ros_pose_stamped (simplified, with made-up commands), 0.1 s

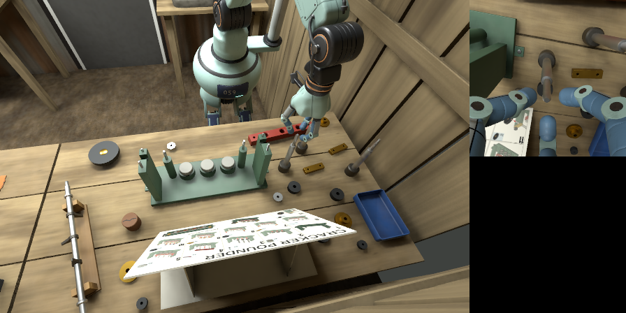R 493 104 208, -1 1 -100, 33 94 0, 27, tips 0 -21 147, 19 11 146, -18 11 147. Base. Camera 872 -172 685, -55 13 -82, 18 98 4
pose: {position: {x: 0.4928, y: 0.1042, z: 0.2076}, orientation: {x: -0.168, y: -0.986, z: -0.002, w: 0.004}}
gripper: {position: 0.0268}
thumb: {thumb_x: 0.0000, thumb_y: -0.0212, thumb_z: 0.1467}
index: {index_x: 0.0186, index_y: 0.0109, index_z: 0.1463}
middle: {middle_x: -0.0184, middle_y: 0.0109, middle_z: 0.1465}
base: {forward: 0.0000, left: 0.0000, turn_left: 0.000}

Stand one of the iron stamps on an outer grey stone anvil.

pose: {position: {x: 0.4931, y: 0.1027, z: 0.1876}, orientation: {x: -0.163, y: -0.987, z: 0.000, w: 0.000}}
gripper: {position: 0.0177}
thumb: {thumb_x: 0.0000, thumb_y: -0.0167, thumb_z: 0.1459}
index: {index_x: 0.0146, index_y: 0.0089, index_z: 0.1463}
middle: {middle_x: -0.0150, middle_y: 0.0084, middle_z: 0.1464}
base: {forward: -0.0001, left: -0.0001, turn_left: 0.000}
